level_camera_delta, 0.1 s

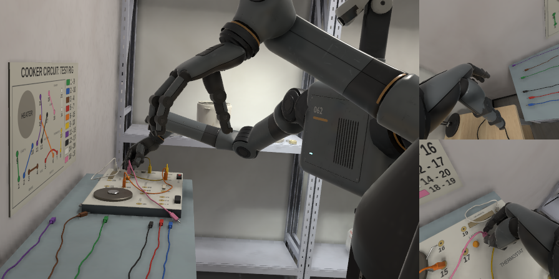R -268 401 1560, -22 74 -63, -71 32 63, 0, tips 13 36 123, 24 55 125, 6 45 63, -14 43 56. L -20 96 665, 0 100 0, 93 0 36, 96, tips 17 13 122, 29 -106 123, 6 -107 125, -18 -107 121. Base. Camera 468, 1 17 99, 100 -8 0

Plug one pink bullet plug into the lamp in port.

R500502500t504510497i499490497m500499500r500499501 L500500500 B500500500
